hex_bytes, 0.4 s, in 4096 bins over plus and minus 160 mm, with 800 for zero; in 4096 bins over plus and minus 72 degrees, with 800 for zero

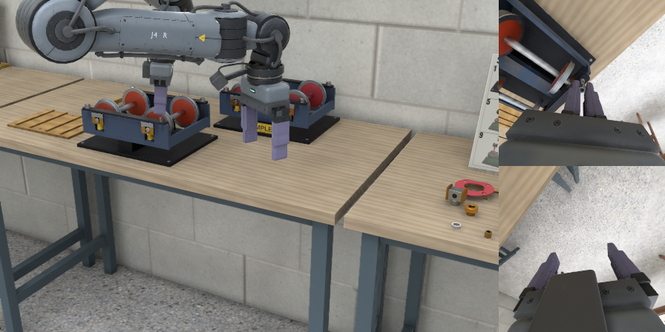R 26 428 1118, 0 100 0, 51 0 -86, 94. L -227 490 1537, -10 99 1, 3 1 -100, 12. Base. Camera 638, 0 39 92, 100 0 0

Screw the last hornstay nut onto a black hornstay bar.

80080080080080080000081280A8528017DB800E74800800800
